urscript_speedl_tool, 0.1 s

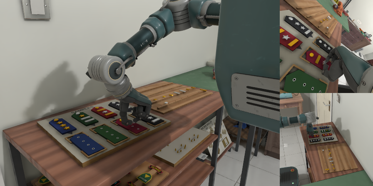R -20 297 604, 0 100 0, 71 0 71, 2, tips 18 33 107, 19 56 108, 7 45 63, -10 43 56, -22 42 51. Base. Camera 1175, 0 30 95, 100 1 0

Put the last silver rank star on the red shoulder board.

speedl(in_tool([-0.006, 0.003, 0.023, 0.00, 0.00, -0.07]), a=5)
rq_move(255)
set_thumb([0.000, 0.000, 0.000])
set_index([0.000, 0.000, 0.000])
set_middle([0.000, 0.000, 0.000])
set_ring([0.000, 0.000, 0.000])
set_little([0.000, 0.000, 0.000])
set_base([0.000, 0.000, 0.00])
